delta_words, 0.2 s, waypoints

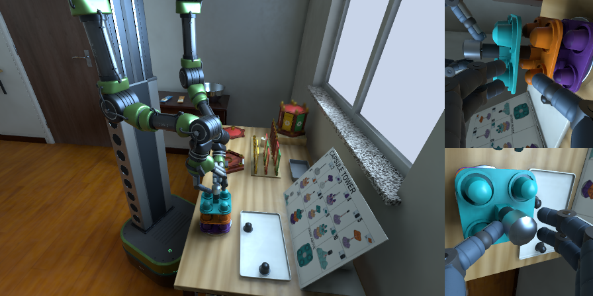R -11 539 605, 42 90 6, 90 -43 11, 33, tips 0 -24 145, 12 27 147, -12 26 146. L -3 604 699, -2 15 -99, 0 99 15, 27, tips 0 23 146, 12 -22 147, -12 -22 146. Base. Camera 722, 1 53 85, 100 -3 0

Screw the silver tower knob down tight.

R right 2 near 6 tipnear 1 ccw 36 close 3t500504499i500499500m500501500 L right 0 open 1m500500500 B500500500
